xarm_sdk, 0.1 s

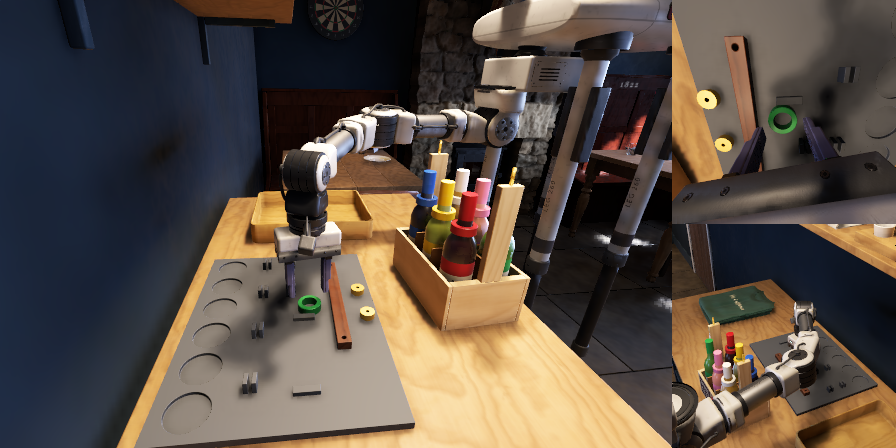R 797 360 62, 0 -1 -100, 99 14 0, 53. Base. Camera 843 896 427, -16 -90 -40, -99 17 2
arm.set_servo_cartesian([797.3, 360.1, 61.5, 180.0, 0.5, 97.8])
arm.set_gripper_position(408)
base.move(0.0, 0.0, 0.0)

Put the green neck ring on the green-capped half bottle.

arm.set_servo_cartesian([796.4, 360.6, 56.5, 180.0, 0.5, 97.8])
base.move(0.0, 0.1, 0.0)
